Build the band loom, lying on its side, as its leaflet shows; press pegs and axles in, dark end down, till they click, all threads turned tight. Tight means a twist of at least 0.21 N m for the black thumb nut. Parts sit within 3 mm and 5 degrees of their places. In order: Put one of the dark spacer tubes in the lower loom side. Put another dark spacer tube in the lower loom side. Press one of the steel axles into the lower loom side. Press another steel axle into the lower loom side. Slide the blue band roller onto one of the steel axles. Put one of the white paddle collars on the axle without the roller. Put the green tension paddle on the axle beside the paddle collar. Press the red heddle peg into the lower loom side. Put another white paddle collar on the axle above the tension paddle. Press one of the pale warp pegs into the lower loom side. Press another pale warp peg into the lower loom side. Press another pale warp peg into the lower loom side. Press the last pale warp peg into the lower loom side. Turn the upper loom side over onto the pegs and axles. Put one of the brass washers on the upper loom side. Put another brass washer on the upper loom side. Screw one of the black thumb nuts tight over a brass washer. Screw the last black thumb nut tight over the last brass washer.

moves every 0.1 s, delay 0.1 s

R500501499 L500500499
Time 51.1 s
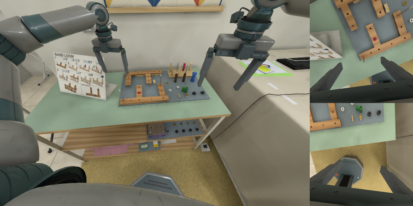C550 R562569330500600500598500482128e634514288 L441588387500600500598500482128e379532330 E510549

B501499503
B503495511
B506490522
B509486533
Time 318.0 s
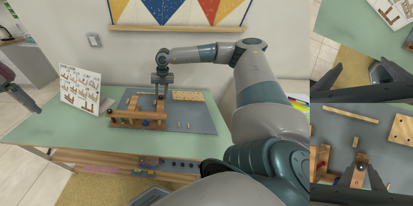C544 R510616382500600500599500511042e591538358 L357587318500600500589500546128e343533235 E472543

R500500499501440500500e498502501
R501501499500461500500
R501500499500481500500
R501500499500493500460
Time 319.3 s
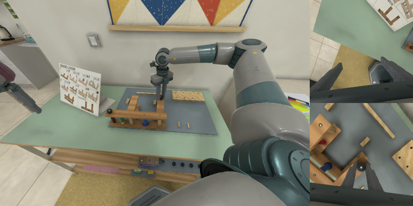C544 R510615382500600500589500546029e591538358 L357587318500600500589500546128e343533235 E472543

R500501499500575500500e498495500
R500501499500575500500
R500501499500576500500e497493500
R500501499500576500500
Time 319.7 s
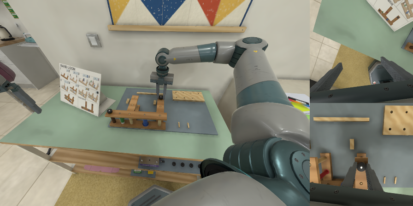C544 R510616382500600500591500458029e591537358 L357587318500600500589500546128e343533235 E472543

R501501499500576500500
R501501499500576500500e499493499
R501501499500576500500
R501501499500576500500
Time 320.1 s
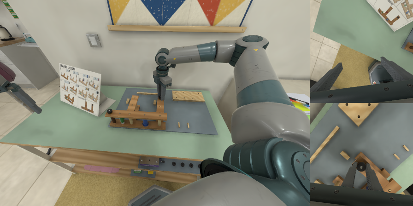C544 R510616382500600500532500405029e590535357 L357587318500600500589500546128e343533235 E472543

R501501499500576500500e499493499
R501501499500576501500
R500501499500576501500
R500501499500576501500e498493499
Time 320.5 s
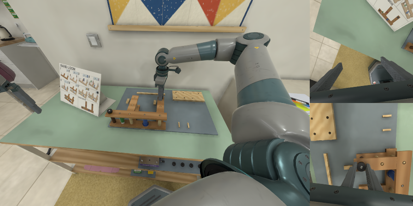C544 R510616382500600500461500408029e590533357 L357587318500600500589500546128e343533235 E472543

R500501499500576500500
R500501499500576500500
R501501499500575500500e498493499
R501501499500570501500
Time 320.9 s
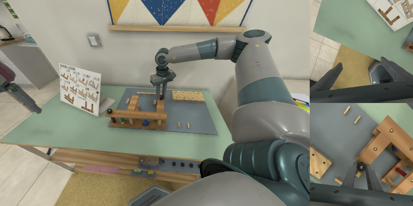C544 R510616382500600500403500475029e589531357 L357587318500600500589500546128e343533235 E472543

R501501499500561501500
R501501499500548501500
R500501499500537501500
R500501499500527500500e498495500
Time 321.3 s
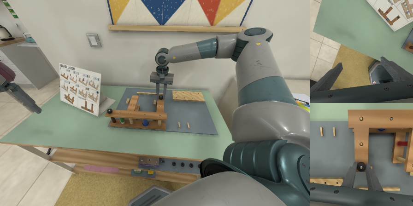C544 R510616382500600500405500532029e589530357 L357587318500600500589500546128e343533235 E472543

R500501499500520500500
R500501499500513500500
hold
hold
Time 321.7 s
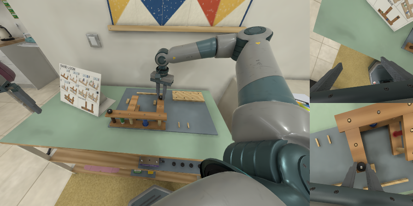C544 R510616382500600500412500547029e588529357 L357587318500600500589500546128e343533235 E472543

hold
hold
R501501499500509500500
R501501499500517500500
R501501499500520500500
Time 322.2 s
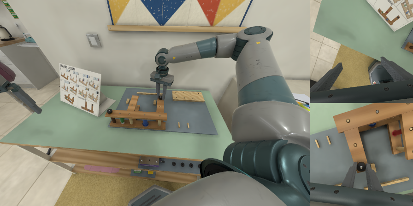C544 R510616382500600500414500551029e588529357 L357587318500600500589500546128e343533235 E472543

R500501499500517500500
R500501499500511500500
hold
hold
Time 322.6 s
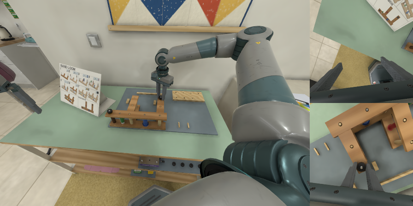C544 R510616382500600500424500565029e588529357 L357587318500600500589500546128e343533235 E472543

hold
hold
R501501499500507500500
R501501499500513500500
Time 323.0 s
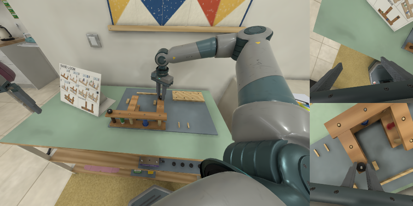C544 R510616382500600500425500566029e588529357 L357587318500600500589500546128e343533235 E472543

R501501499500515500500
R501501499500514500500
R501500499500510500500
hold
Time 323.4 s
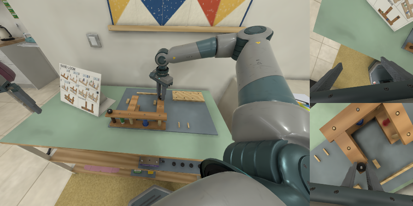C544 R510616382500600500434500575029e588528356 L357587318500600500589500546128e343533235 E472543

hold
hold
hold
R500500499500508500500e499495499
R500500499500515500500
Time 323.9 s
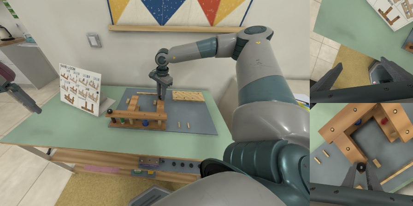C544 R510616382500600500437500578029e588528356 L357587318500600500589500546128e343533235 E472543

R500500499500521500500
R501501499500522500500
R501501499500519500500
R501501499500515500500
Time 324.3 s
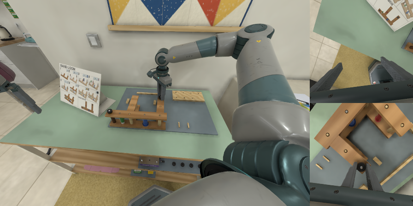C544 R510616382500600500454500589028e588527356 L357587318500600500589500546128e343533235 E472543

R501501499500510500500
hold
hold
hold
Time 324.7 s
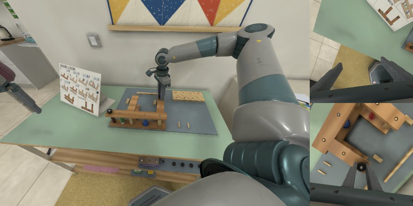C544 R510616382500600500463500593027e588527356 L357587318500600500589500546128e343533235 E472543

hold
R501501499500501500516
hold
hold
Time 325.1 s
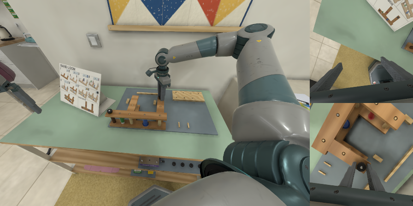C544 R510616382500600500464500593043e588527356 L357587318500600500589500546128e343533235 E472543

R500500499
R500498499
R500490499
R500479499
R500462497
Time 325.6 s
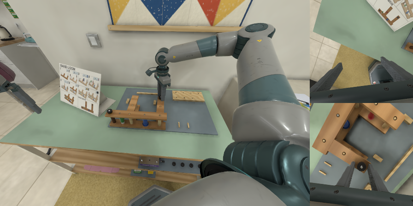C544 R510614382500600500464500593043e588526356 L357587318500600500589500546128e343533235 E472543

R500448492500500500540e503475490
R499440480500500500540
R498441468500500500540
R497448460500500500519
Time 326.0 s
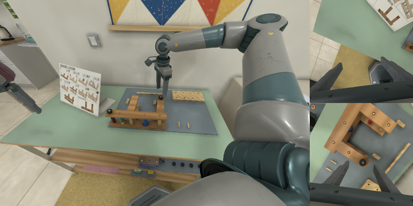C544 R509597377500600500464500593090e590518352 L357587318500600500589500546128e343533235 E472543

R498458459
R499469465
R499479474
R500488484
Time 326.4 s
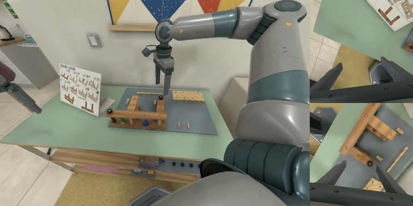C544 R509585366500600501464499593100e592512349 L357587318500600500589500546128e343533235 E472543

hold
hold
hold
hold
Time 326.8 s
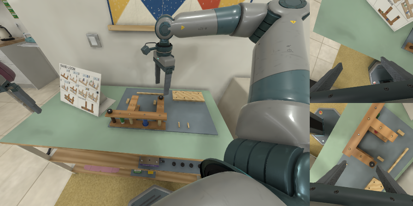C544 R509583364500600500464500593100e592511348 L357587318500600500589500546128e343533235 E472543

hold
hold
hold
hold
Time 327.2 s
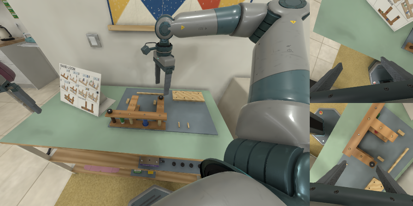C544 R509583364500600500464500593100e592511348 L357587318500600500589500546128e343533235 E472543

hold
hold
hold
hold
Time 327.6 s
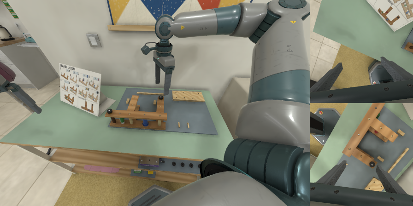C544 R509583364500600500464500593100e592511348 L357587318500600500589500546128e343533235 E472543

done
